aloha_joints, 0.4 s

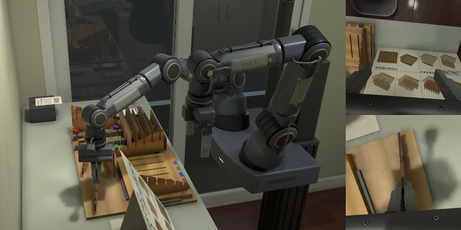R joints -26 78 -13 38 4 66 123, 641 77 79, 4 20 -98, 98 -21 0, 3. L joints 3 3 0 91 -20 85 -2, 388 332 346, 0 0 -100, 0 100 0, 110. Torso joints 589. Base. Camera 780 1313 987, -27 -84 -47, -96 29 4
[0.060, 0.044, -0.008, 1.593, -0.350, 1.485, -0.041, 1.00, -0.448, 1.365, -0.225, 0.657, 0.069, 1.144, 2.141, 0.03, 0.589, 0.000, 0.000, 0.000]

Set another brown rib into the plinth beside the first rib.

[0.060, 0.044, -0.008, 1.594, -0.350, 1.484, -0.041, 1.00, -0.461, 1.324, -0.220, 0.661, 0.064, 1.190, 2.113, 0.00, 0.589, 0.000, 0.000, 0.000]
